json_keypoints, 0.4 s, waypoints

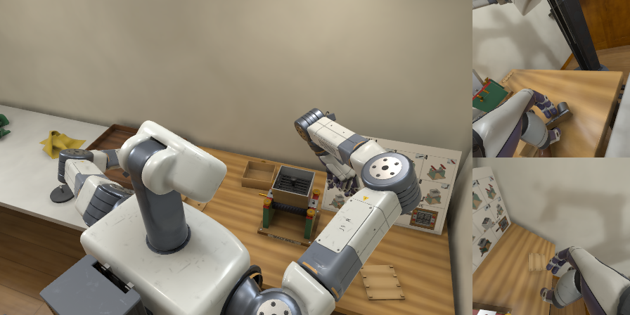R 586 -120 1026, 0 0 -100, 6 -100 0, 35, tips 15 22 125, 24 72 125, 6 72 126, -10 41 66, -21 39 60. L 384 455 750, -6 -11 -99, 26 96 -12, 26, tips 15 -26 124, 24 -67 125, 6 -68 125, -10 -40 66, -22 -39 60. Base. Camera -201 -365 1780, 61 49 -63, 60 -80 -3
{"right": {"points": [585.4, -119.7, 1145.9, 584.0, -92.1, 1025.9, 587.4, -147.2, 1025.9], "thumb": [15.0, 21.7, 124.8], "index": [23.6, 71.8, 125.4], "middle": [6.4, 71.9, 125.5], "ring": [-9.9, 40.5, 66.3], "little": [-21.1, 38.7, 59.9]}, "left": {"points": [391.4, 468.6, 869.3, 390.2, 477.3, 747.4, 378.0, 433.1, 753.2], "thumb": [14.9, -26.4, 124.4], "index": [23.7, -67.4, 125.2], "middle": [5.9, -67.7, 125.2], "ring": [-9.9, -40.2, 65.9], "little": [-21.6, -38.8, 59.5]}, "base": [0.0, 0.0, 0.000]}

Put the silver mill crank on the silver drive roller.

{"right": {"points": [585.4, -119.8, 1145.8, 584.1, -92.2, 1025.8, 587.5, -147.2, 1025.8], "thumb": [15.1, 21.5, 124.8], "index": [23.6, 72.0, 125.6], "middle": [6.4, 72.3, 125.5], "ring": [-9.9, 40.6, 65.8], "little": [-21.2, 39.1, 59.5]}, "left": {"points": [391.2, 468.6, 869.1, 388.8, 472.6, 747.8, 379.2, 437.8, 752.3], "thumb": [14.9, -31.3, 124.4], "index": [23.7, -63.3, 125.1], "middle": [5.9, -62.7, 125.2], "little": [-21.2, -39.3, 59.2]}, "base": [0.0, 0.1, 0.000]}
